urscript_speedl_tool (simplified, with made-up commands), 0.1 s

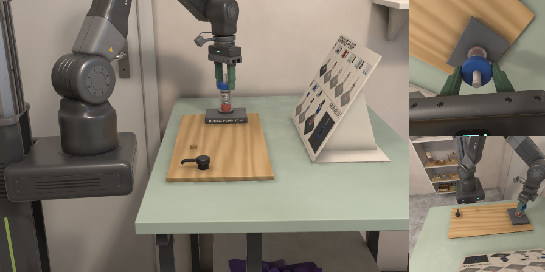R 54 351 1580, 0 100 0, -58 0 81, 49. Camera 475, -1 31 95, 100 3 0

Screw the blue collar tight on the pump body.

speedl(in_tool([-0.002, -0.002, 0.003, 0.01, 0.00, 2.05]), a=5)
rq_move(153)
